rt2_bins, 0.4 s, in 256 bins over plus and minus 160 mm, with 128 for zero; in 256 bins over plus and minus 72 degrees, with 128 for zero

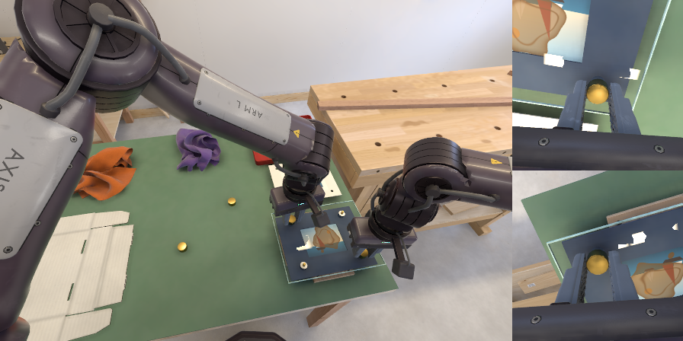R 351 -238 59, -1 0 -100, -1 100 0, 22. L 431 -78 58, 0 0 -100, -30 95 0, 22. Base. Head 2 50. Camera 132 0 602, 64 2 -77, 4 -100 0

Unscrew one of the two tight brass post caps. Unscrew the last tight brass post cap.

0 128 128 128 128 128 161 255 128 128 128 128 128 161 255 128 128 128 128 128
